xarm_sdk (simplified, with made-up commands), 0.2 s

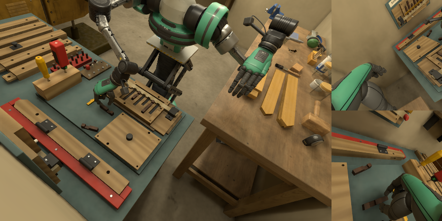R 556 3 870, -2 2 -100, 70 -72 -3, 10, tips 15 29 124, 15 64 125, 6 44 74, -10 40 66, -21 39 59. L 314 441 1141, 0 0 -100, -100 1 0, 96, tips 15 12 123, 21 -106 124, 4 -106 125, -13 -107 122, -28 -104 102. Base. Camera 907 410 1515, -61 -20 -77, -54 82 21
right.set_servo_cartesian([555.9, 3.0, 869.6, -178.1, -0.1, 44.2])
right.set_gripper_position(89)
right.move_thumb(15.1, 28.8, 124.3)
right.move_index(15.3, 64.2, 124.9)
right.move_middle(6.2, 43.5, 74.3)
right.move_ring(-9.7, 40.1, 65.9)
right.move_little(-21.5, 39.0, 59.4)
left.set_servo_cartesian([314.0, 441.3, 1140.8, -179.9, -0.2, -90.6])
left.set_gripper_position(850)
left.move_thumb(15.0, 12.0, 123.1)
left.move_index(21.1, -105.7, 124.2)
left.move_middle(4.0, -106.2, 125.3)
left.move_ring(-12.5, -106.9, 121.5)
left.move_little(-28.2, -104.4, 102.2)
base.move(0.0, 0.0, 0.0)

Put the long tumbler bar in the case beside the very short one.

right.set_servo_cartesian([557.4, 4.5, 869.0, -178.6, -0.2, 53.1])
right.set_gripper_position(107)
right.move_thumb(15.1, 27.4, 124.6)
right.move_index(14.8, 65.8, 125.1)
right.move_middle(5.6, 43.4, 74.0)
right.move_ring(-9.8, 40.6, 65.8)
right.move_little(-21.2, 39.0, 59.8)
left.set_servo_cartesian([313.9, 441.4, 1140.8, -179.9, -0.2, -90.6])
base.move(0.0, 0.1, 0.0)
